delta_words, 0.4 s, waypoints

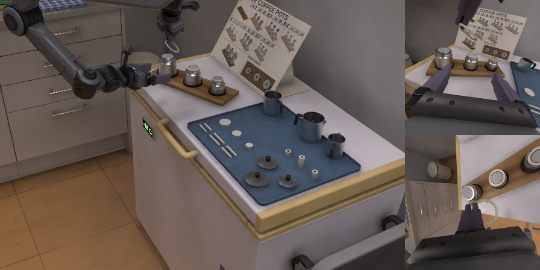R -91 746 1685, -3 87 50, 59 42 -69, 4. L -132 832 1584, 70 22 68, 70 0 -71, 94. Base. Camera 951, 2 57 82, 100 -3 0

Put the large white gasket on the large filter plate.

R left 30 up 10 away 70 tipaway 10 ccw 29 tipright 30 close 4 L right 0 tipaway 0 B500500500
